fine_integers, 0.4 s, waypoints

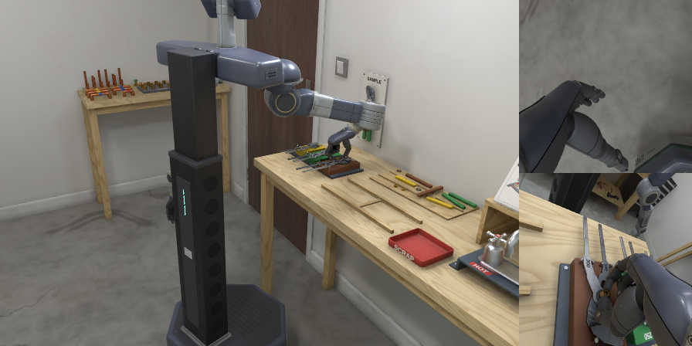R 465 -161 898, -2 1 -100, -72 69 2, 3, tips 18 34 106, 19 58 107, 6 45 63, -10 43 56, -22 42 51. L 107 468 495, -9 -47 -88, -15 -86 48, 96, tips 15 12 123, 21 -106 124, 4 -106 125, -13 -107 122, -28 -104 102. Base. Camera -948 -1185 1612, 63 66 -41, 72 -69 0
46450,-16071,89761,12308,-28716,-308,253,1766,3361,10600,1942,5777,10742,632,4452,6282,-1001,4314,5606,-2193,4197,5078,10747,46819,49519,26327,-2240,-699,9600,1506,1204,12307,2108,-10568,12423,399,-10621,12530,-1252,-10689,12155,-2813,-10438,10222,0,0,0

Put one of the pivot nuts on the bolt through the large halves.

46611,-16319,89651,-942,-31311,-347,21,1773,4143,10320,2044,4930,10295,633,4458,6279,-1012,4338,5596,-2157,4196,5075,10734,46805,49576,26343,-2244,-702,9600,1506,1204,12307,2109,-10567,12423,399,-10621,12530,-1253,-10689,12155,-2813,-10437,10222,-24,-12,-3
